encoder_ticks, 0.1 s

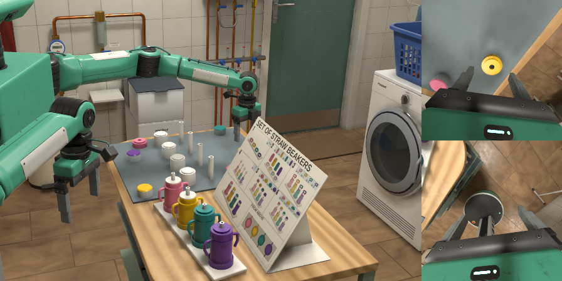R joints 99 68 -81 140 -74 99 -94, 362 -267 270, 0 0 -100, -21 -98 0, 110. L joints 85 52 -97 52 94 -79 -44, 700 574 85, 0 0 -100, 69 72 0, 76. Torso joints 648. Base. Camera 736 -1224 873, -8 91 -41, 99 10 2
3177,2818,1130,3642,1204,3172,976,110,3013,2640,949,2640,3121,1146,1548,76,648,0,0,2048

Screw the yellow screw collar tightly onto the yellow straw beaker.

3177,2818,1130,3642,1204,3172,976,110,3001,2635,951,2633,3118,1160,1543,76,648,0,0,2048
